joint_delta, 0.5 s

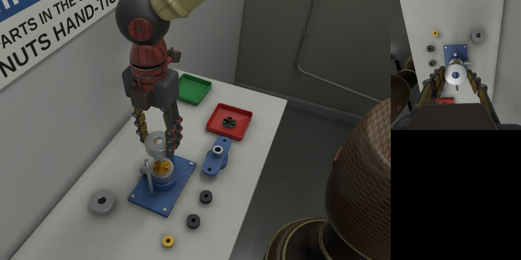R joints -36 21 27 78 1 53 -64, 543 382 174, 0 1 -100, 98 18 0, 58. Torso joints 261. Camera 230 692 670, 39 -56 -73, -82 -57 0

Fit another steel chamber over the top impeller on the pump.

R500502506504495487503495
